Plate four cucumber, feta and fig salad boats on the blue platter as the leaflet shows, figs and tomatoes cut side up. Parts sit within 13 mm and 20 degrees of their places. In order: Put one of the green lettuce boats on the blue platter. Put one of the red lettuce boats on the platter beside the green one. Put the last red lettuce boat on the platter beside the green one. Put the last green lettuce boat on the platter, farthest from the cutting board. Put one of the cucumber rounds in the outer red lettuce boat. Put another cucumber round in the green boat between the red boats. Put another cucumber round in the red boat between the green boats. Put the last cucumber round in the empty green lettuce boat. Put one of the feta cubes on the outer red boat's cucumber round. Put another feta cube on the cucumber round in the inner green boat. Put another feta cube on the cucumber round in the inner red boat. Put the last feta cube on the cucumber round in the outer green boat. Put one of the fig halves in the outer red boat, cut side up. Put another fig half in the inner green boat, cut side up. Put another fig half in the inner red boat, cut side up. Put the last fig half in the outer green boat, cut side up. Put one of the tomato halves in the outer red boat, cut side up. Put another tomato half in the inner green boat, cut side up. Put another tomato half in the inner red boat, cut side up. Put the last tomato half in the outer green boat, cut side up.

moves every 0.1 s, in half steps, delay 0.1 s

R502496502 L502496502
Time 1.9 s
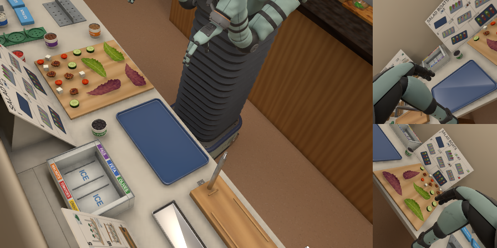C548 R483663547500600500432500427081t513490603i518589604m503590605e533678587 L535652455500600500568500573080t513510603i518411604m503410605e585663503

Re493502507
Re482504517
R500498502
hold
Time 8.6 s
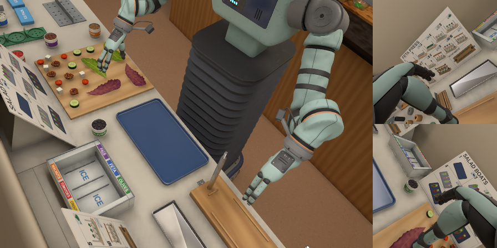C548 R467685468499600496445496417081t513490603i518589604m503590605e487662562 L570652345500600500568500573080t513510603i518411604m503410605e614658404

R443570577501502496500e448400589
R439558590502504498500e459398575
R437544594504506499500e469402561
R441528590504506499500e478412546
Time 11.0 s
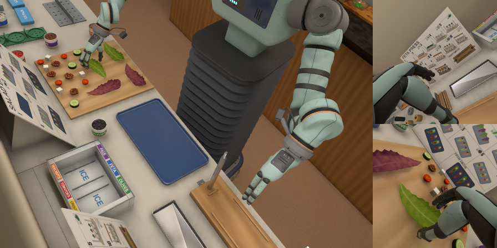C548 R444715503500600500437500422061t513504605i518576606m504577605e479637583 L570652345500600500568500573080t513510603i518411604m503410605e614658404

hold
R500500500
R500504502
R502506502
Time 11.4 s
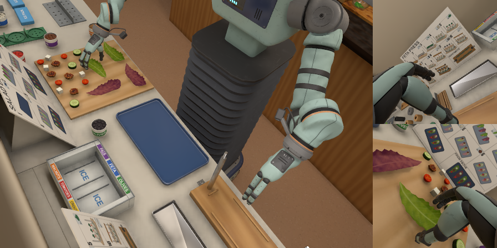C548 R444715502500600500437500422064t513501604i518577605m504577605e479637583 L570652345500600500568500573080t513510603i518411604m503410605e614658404

R502508500
R502508500
R502506502
R502496502
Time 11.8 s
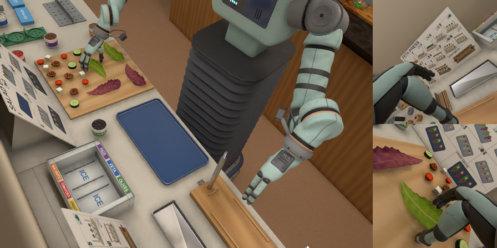C548 R444717502500600499437499422064t513501604i518577605m503577605e480639583 L570651345500600500568500573080t513510603i518411604m503410605e614658404

hold
hold
hold
hold
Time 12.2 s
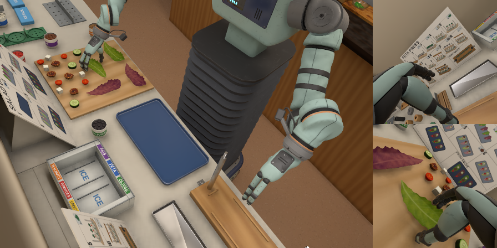C548 R444717502500600499437500422064t513501604i518577605m504578605e479638583 L570652345500600500568500573080t513510603i518411604m503410605e614658404

hold
Rt500507500i500495500m500494500
Rt500512500i500490500m500488500
Rt500513500i500489500m500488500
Rt500512500i500489500m500488500
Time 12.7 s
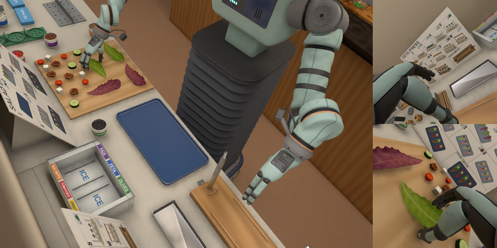C548 R444717502500600499437500422046t513511604i518569606m504568605e479638583 L570652345500600500568500573080t513510603i518411604m503410605e614658404

Rt500500501i500498500m500498500
Rt500504500m500501500
R502488502t500506499
R502472502i500498500m500500499
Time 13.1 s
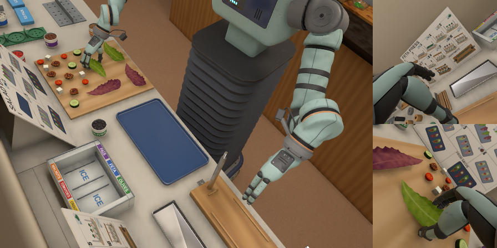C548 R444716502500600500437500423044t513512605i518568606m504568606e479638583 L570652345500600500568500573080t513510603i518411604m503410605e614658404

R507450493502494502500t500506499i500496499m500497499
R517426481502486502500t501504500
R537428460500476500500m500497500
R559448435500468498500t501505500i500497500m500497500
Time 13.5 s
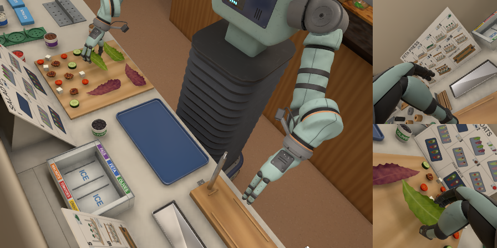C548 R447705499499600501443500418040t513513604i518566605m504566605e477631584 L570651345500600500568500573080t513510603i518411604m503410605e614658404

R575470416500460498500
R580488409500454500500
R580496409500452500500
R582496409500450498500
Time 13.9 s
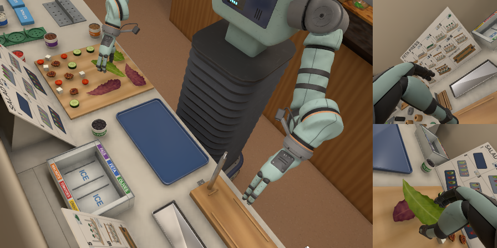C548 R463700481499600501471500404040t513514605i518566605m504566605e472633575 L570652345500600500568500573080t513510603i518411604m503410605e614658404

R582496409500450498500
R580496411498450498500
R580496411498448500500
R580496409500448500500
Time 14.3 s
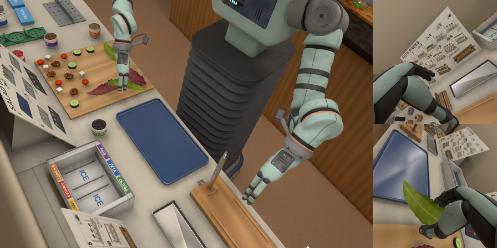C548 R483700458499600500515500401040t513514605i518566605m504566605e467640551 L570652345500600500568500573080t513510603i518411604m503410605e614658404

R580496409500452498500
R580496411500456498500
R578502416500460500500t499505499i500496500
R573510420498466500500
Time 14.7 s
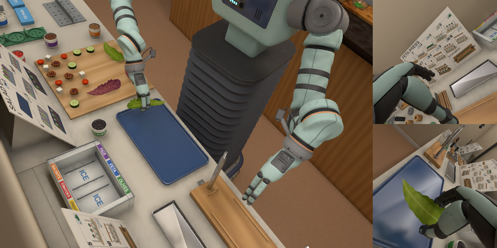C548 R500701438500600501548501412040t513514605i518566605m504566605e469644527 L570652344500600500568500573080t513510603i518411604m503410605e614658404

R554522441498474500500
R530532469498482500500
R511528490498490500500
R502512502
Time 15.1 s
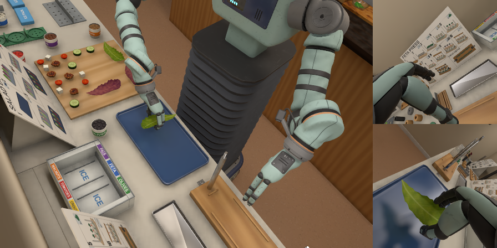C548 R508706429500600501560501420039t512514604i518566605m504565605e475647516 L570652344500600500568500573080t513510603i518411604m503410605e614659404

hold
hold
hold
hold
hold
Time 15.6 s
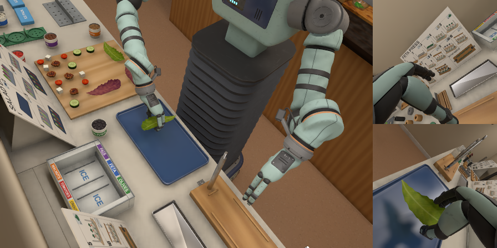C548 R508707429499600500561500421039t512514604i518566605m504565605e475648515 L570652344500600500568500573080t513510603i518411604m503410605e614659404

R501496504t501505500i499497500
R501494504
hold
hold
hold
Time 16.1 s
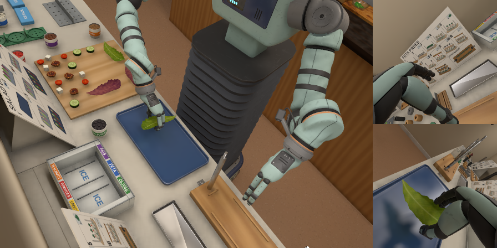C548 R508707429499600500561500421039t513514605i517566605m503565605e475647515 L570652344500600500568500573080t513510603i518411604m503410605e614659404

R498508502
R496522503500502498500
R496534503
R497540505500502500500
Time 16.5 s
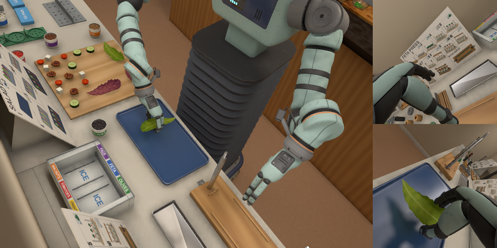C548 R508712429500600500560500420039t513514605i517566605m503565605e477650515 L570652344500600500568500573080t513510603i518411604m503410605e614659404

R499534504
R498524502
R500512502
hold
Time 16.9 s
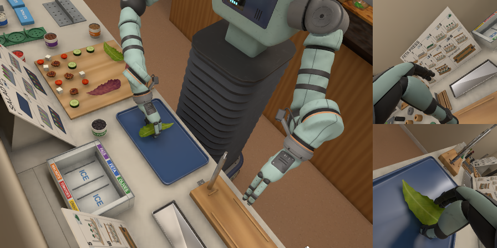C548 R507718430500600500560500420039t513514605i517566605m503565605e479652515 L570652344500600500568500573080t513510603i518411604m503410605e614659404

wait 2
Rt500503500i500499500m500499500
Rt499500500i500499500m500499500
Rt500499500i500501500m500501500
Rt500498500i500502500m500502500
Rt500498500i500503500m500503500
Rt500497500i500503500m500503500
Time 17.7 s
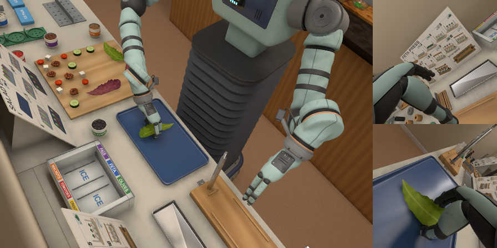C548 R508718430500600500560500420044t512511605i517568605m503567605e479653515 L570652344500600500568500573080t513510603i518411604m503410605e614659404

Rt500493500i500507500m500507500
Ri500505500
hold
hold
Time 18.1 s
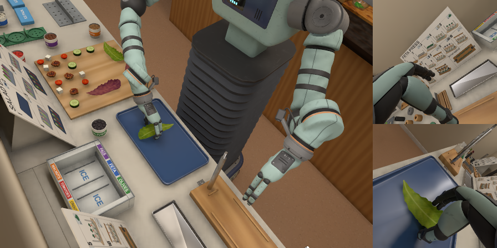C548 R508718430500600500560500420056t512505605i517574605m503574605e479653515 L570652344500600500568500573080t513510603i518411604m503410605e614659404

R500488502
R500472502
R497450509500492500500
R493426519500478500500
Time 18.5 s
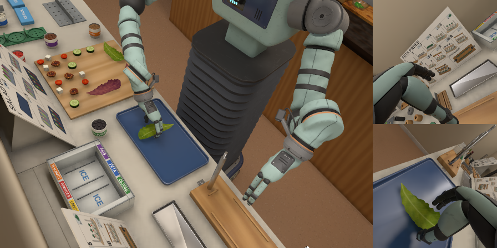C548 R507712430500600500562500421057t512504605i517574605m503574605e477650516 L570652344500600500568500573080t513510603i518411604m503410605e614659404

R486424543500460500500
R475440577500440500500
R466462598502428500500
R463482605502424500500
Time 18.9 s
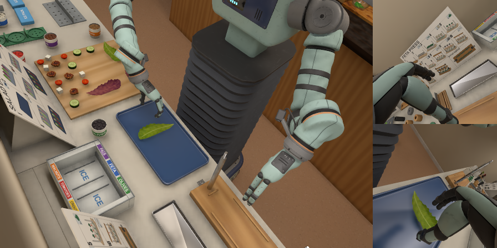C548 R502700445499600500588501453057t512504605i517574605m503574605e469641524 L570652344500600500568500573080t513510603i518411604m503410605e614659404

R465494602502422498500
R466498600502422498500
R465498602502422500500
R463498607504420499500
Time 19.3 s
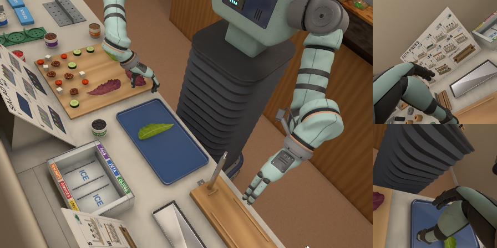C548 R494699467499600499600501510057t512504605i517574605m503574605e465637532 L570652344500600500568500573080t513510603i518411604m503410605e614659404

R463500605504426499500
R464502600502436500500
R472508583502450500500
R482516557504468499500
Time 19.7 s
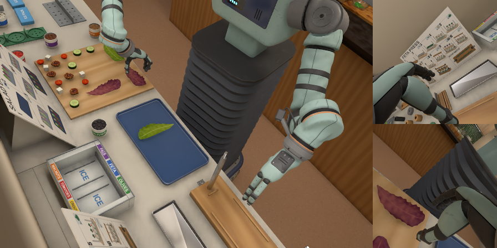C548 R486701488500600499584500555057t512504605i517574605m503574605e463633541 L570652345500600500568500573080t513510603i518411604m503410605e614659404

R491516532502482502500
R496506513
hold
R502498502502500500500
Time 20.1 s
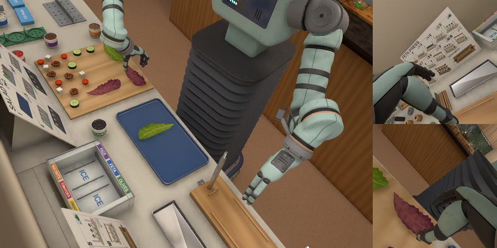C548 R485703492500600500579500561057t512504605i517574605m503574605e463634542 L570652344500600500568500573080t513510603i518411604m503410605e614658404

hold
hold
R502510502t500497500i500504500m500503500
R507526503
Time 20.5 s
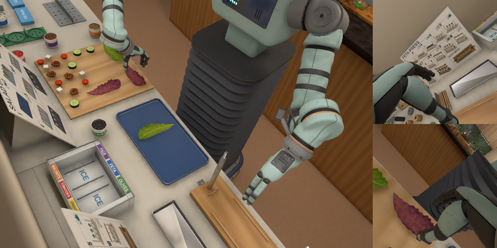C548 R485703492500600500579500561057t512504605i517574605m503574605e463634542 L570652345500600500568500573080t513510603i518411604m503410605e614658404

R509542503m500503500
R509552503
R505546503
R503532504
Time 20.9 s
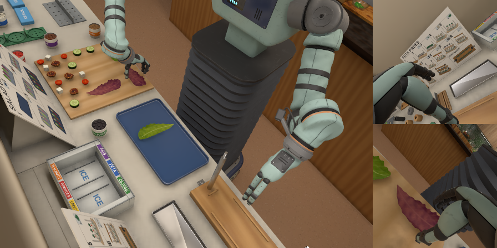C548 R486715492500600501579499561063t512502605i517577605m503577605e467641540 L570652345500600500568500573080t513510603i518411604m503410605e614659404

R502514502
hold
R500498502
R500498502
Rt500501500i500498500m500497500
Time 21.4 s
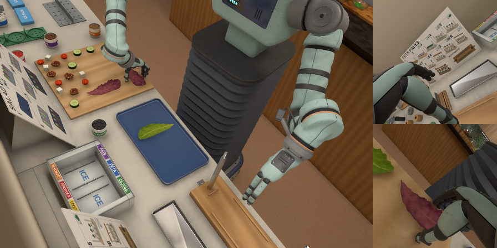C548 R486717492500600501579500561063t512502605i517577605m503578605e467643540 L570652345500600500568500573080t513510603i518411604m503410605e614658404

Rt500507500i500492500m500492500
Rt500511500i500489500m500488500
Rt500510500i500489500m500488500
Rt500510500i500489500m500488500
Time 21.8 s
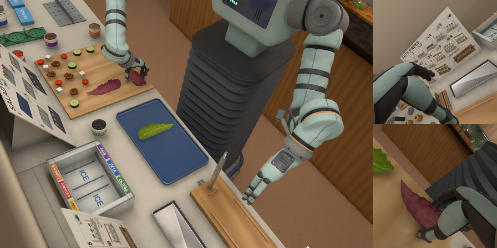C548 R486717492500600501579500561047t512509605i517569606m503568605e467643540 L570652345500600500568500573080t513510603i518411604m503410605e614658404

Rt501500500i501500500m500501500
Rt501503500i500501500m500503500
hold
R502494502t500506499i500496499m500497499
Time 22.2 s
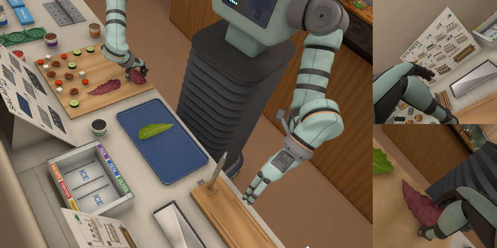C548 R486717492500600501579500561043t513511605i517567606m503567605e467643540 L570652345500600500568500573080t513510603i518411604m503410605e614658404

R502480502i500495499m500496499
R502460500498502500500i500495499
R508436485498514500500t500505500
R515424465500526500500i500496500m500498500
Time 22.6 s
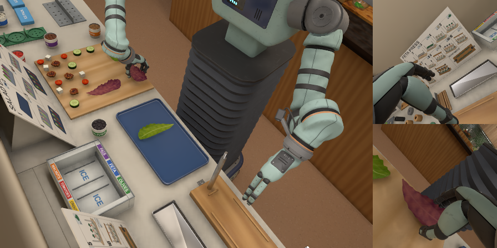C548 R487709491499600499582501557040t513512604i518565605m503564605e465638541 L570652345500600500568500573080t513510603i518411604m503410605e614659404

R527438435500540498500
R539462407500552498500
R545480392500560498500
R548492388500564498500
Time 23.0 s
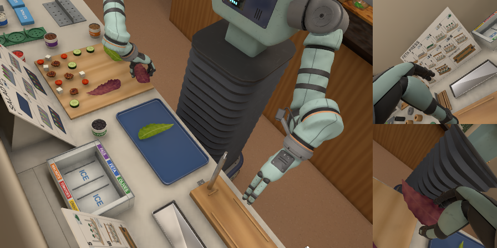C548 R493700475500600500596500530039t513512605i518564605m503564605e464636536 L570652345500600500568500573080t513510603i518411604m503410605e614658404

R548496388498568500500
R548498390498570500500
R548496390498570500500
R546496390496570501500
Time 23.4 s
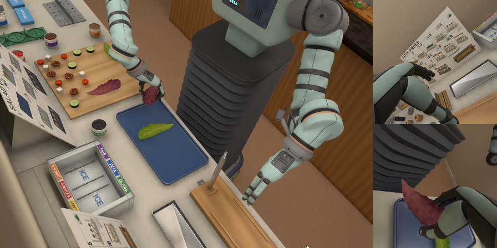C548 R505699447500600502596501472039t513512605i518564605m503564605e470641520 L570652345500600500568500573080t513510603i518411604m503410605e614659404

R546498388496568501500
R546500388496562501500
R545508396496554501500
R539516409496546501500
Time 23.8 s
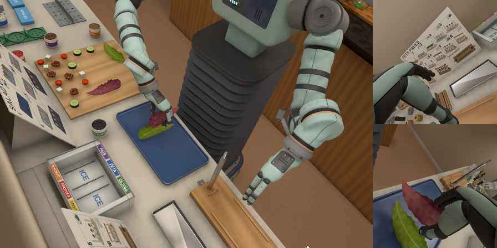C548 R515700422500600501573501431039t513512605i518564605m503564605e478644505 L570652344500600500568500573080t513510603i518411604m503410605e614659404

R526528442496532501500
R512534474496520503500
R505522493
R500506502498502500500
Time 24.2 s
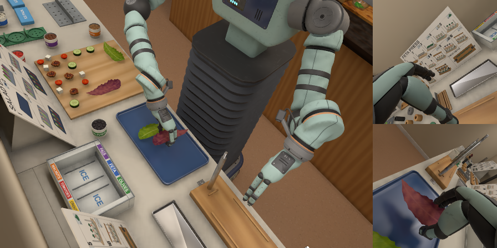C548 R519707414500600500560500420039t513512605i518564605m503564605e484647499 L570652344500600500568500573080t513510603i518411604m503410605e614659404

hold
hold
R500510502
R500522502
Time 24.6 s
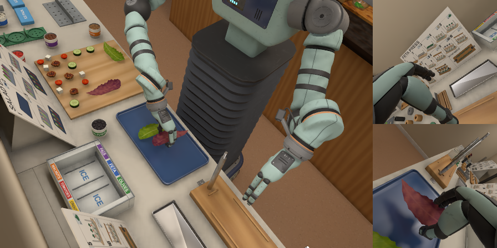C548 R519708414500600500560500420039t513512605i518564605m503564605e485647499 L570652344500600500568500573080t513510603i518411604m503410605e614659404

R500534502
R498540502
R500534502
R500524502
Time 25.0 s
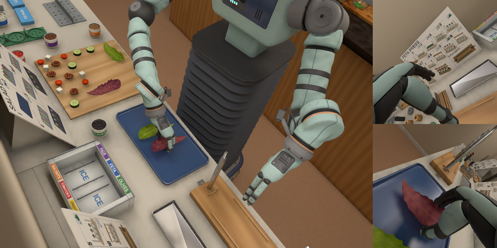C548 R519716413500600500560500420039t513512605i518564605m503564605e489651499 L570652344500600500568500573080t513510603i518411604m503410605e614659404

R500510502
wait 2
Rt500504500i500498500
Rt500501500i500499500m500499500
Rt500499500i500501500m500501500
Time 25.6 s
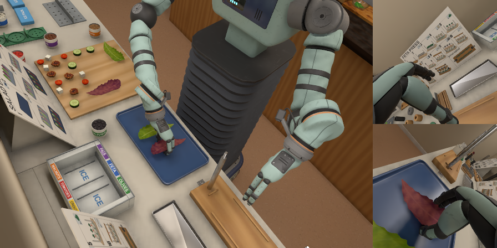C548 R519718413500600500560500420040t513512605i518565605m503564605e490652499 L570652344500600500568500573080t513510603i518411604m503410605e614659404

Rt500499500i500501500m500502500
Rt500498500i500502500m500503500
Rt500498500i500503500m500503500
Rt500495500i500506500m500506500
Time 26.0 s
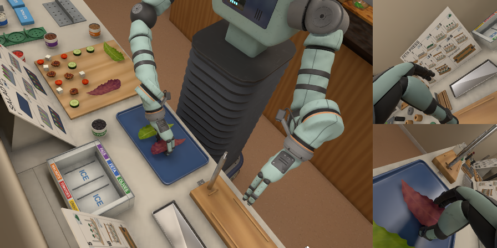C548 R519718413500600500560500420044t512510605i518567605m503567605e490652499 L570652344500600500568500573080t513510603i518411604m503410605e614659404

Rt500494500i500507500m500507500
hold
Rt500498500
R501494504
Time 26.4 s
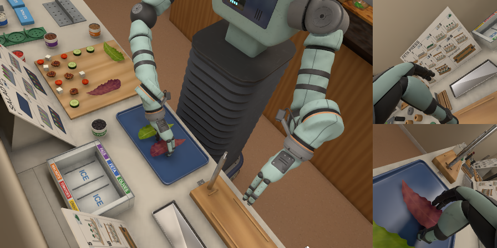C548 R519718413500600500560500420056t512505605i518573605m503573605e490652499 L570652344500600500568500573080t513510603i518411604m503410605e614659404

R500476502
R497454505
R487428518
R469416537
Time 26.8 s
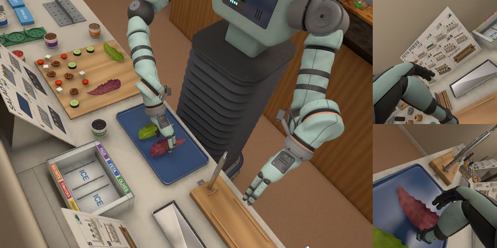C548 R517709415500600500560500420057t512505605i518574605m503574605e484648501 L570652344500600500568500573080t513510603i518411604m503410605e614659404

R445434565
R424462588500498500500
R414482600
R410494602502498498500
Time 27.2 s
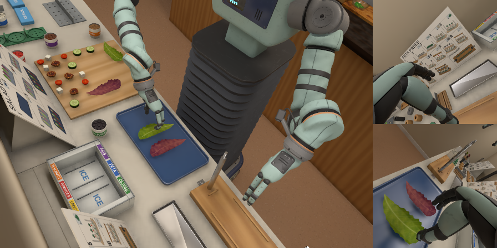C548 R504699429499600499561500420057t512505605i518574605m503574605e473643513 L570652344500600500569500573080t513510603i518411604m503410605e614659404

R410500600
R412500600502498500500
R412500600
R414500600502498500500
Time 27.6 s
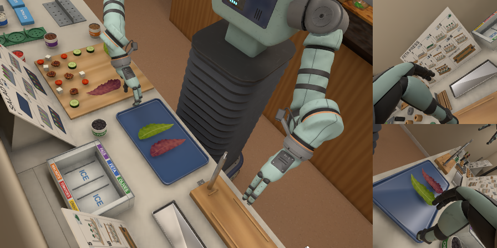C548 R485699451499600499562500421057t512505605i518574605m503574605e466639536 L570652345500600500569500573080t513510603i518411604m503410605e614659404

R415502597
R420504589
R441512565500498500500
R466520541
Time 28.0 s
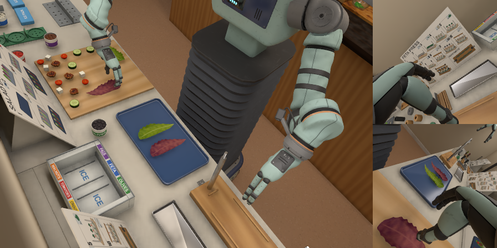C548 R466700470500600499562500422057t512505605i518574605m503574605e465634553 L570651345500600500569500573080t513510603i518411604m503410605e614659404

R485512520
R497502505
R502498500
hold
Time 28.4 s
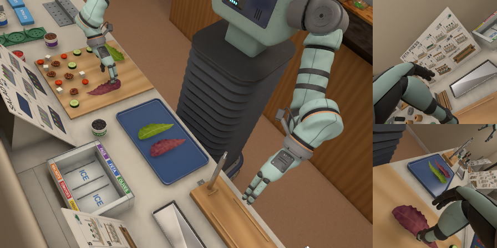C548 R463703474500600499563500422057t512505605i518574605m503574605e466635556 L570652345500600500568500573080t513510603i518411604m503410605e614658404

hold
hold
R502510500t500497500i500504500m500504500
R502526500
R502542500
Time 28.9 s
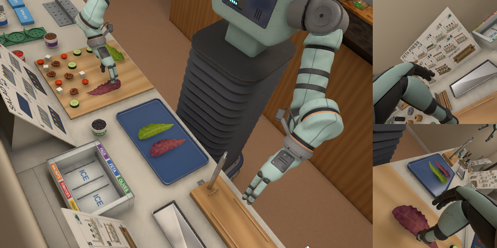C548 R463704474500600499563500422058t512504605i518575605m503575605e466636556 L570652345500600500568500573080t513510603i518411604m503410605e614658404

R502552500
R502546502
R502532502500500500500
R502514502
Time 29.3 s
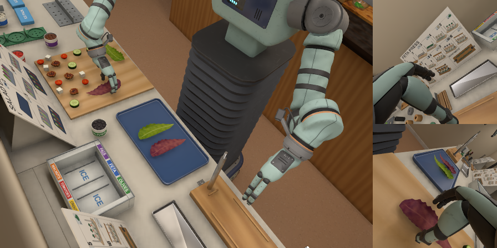C548 R463716474500600500563500422063t512502605i518577605m503578605e469643553 L570652345500600500568500573080t513510603i518411604m503410605e614658404

hold
hold
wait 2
Rt500503500i500495500m500494500
Rt500509500i500489500m500489500
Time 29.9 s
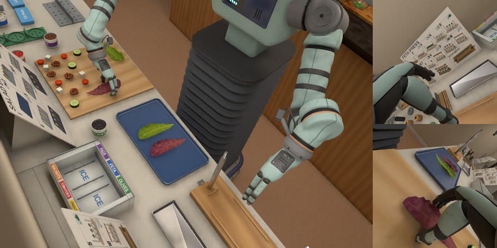C548 R463717474500600500563500422063t512502605i518577605m503578605e469644552 L570652345500600500568500573080t513510603i518411604m503410605e614658404

Rt500510500i500488500m500488500
Rt500509500i500488500m500488500
Rt500498500i500501500m501500500
Rt500503500i500500499m500501500
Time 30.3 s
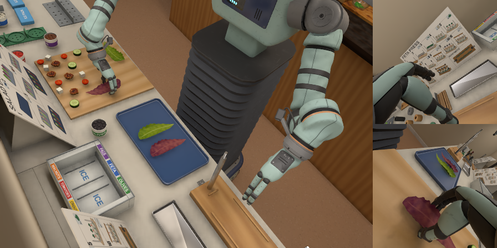C548 R463717474500600500563500422045t512508605i518565606m503566606e469644552 L570652345500600500568500573080t513510603i518411604m503410605e614658404

R502488502m500502499
R502468500t501505499i500497499m500498499
R504450497500482500500i500496500m500497499
R511440492502452500500t500504500m500496500
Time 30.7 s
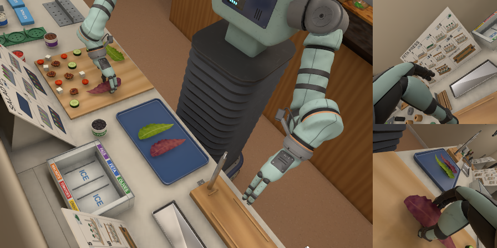C548 R463714474500600500563500422045t513509605i518567605m503568605e468642553 L570652345500600500568500573080t513510603i518411604m503410605e614659404

R518442485502430500500t500504500i500495500
R527454476500420500500t500505500
R532468471500416500500t500506500
R534478471502414500500
